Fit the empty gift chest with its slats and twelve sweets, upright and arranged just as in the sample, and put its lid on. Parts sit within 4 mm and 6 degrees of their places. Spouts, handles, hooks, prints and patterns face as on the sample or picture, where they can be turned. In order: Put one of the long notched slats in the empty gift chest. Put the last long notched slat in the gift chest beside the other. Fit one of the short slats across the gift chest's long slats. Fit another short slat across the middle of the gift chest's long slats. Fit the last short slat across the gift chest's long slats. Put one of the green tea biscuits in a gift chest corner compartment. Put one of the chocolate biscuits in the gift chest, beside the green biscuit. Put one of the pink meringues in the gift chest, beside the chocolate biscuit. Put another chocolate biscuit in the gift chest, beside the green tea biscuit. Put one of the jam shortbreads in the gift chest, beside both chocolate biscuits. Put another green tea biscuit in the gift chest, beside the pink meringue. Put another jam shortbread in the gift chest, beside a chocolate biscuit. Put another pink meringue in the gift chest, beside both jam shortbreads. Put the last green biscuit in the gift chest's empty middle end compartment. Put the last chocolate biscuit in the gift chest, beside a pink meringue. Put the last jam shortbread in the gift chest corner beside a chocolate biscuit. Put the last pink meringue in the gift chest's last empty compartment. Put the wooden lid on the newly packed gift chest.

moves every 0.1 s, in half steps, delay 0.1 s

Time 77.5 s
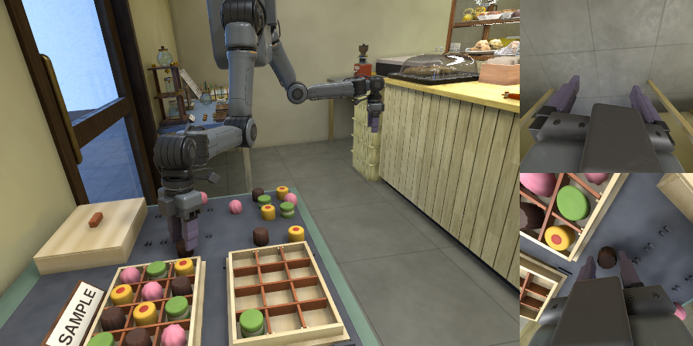C524 R445603394493599491421500561044e475563485 L625610621500600500487500401094e534558625

hold
R500500500500500500497
hold
R500500500500500500497
R500500500
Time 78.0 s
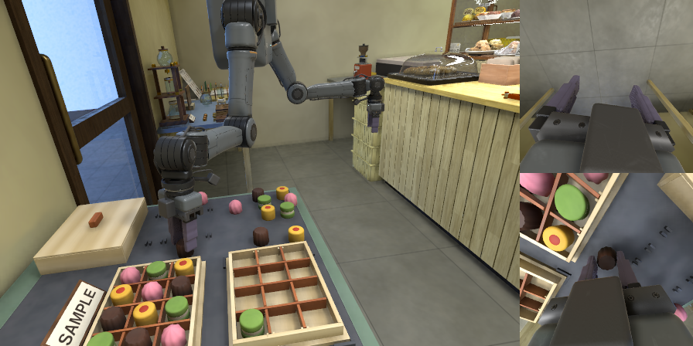C524 R445604394493599491421500561036e475563485 L625610621500600500487500401094e534558625

R500500500500500500497
hold
R500496500
R500476500
R502452496
R513434486
R528432472
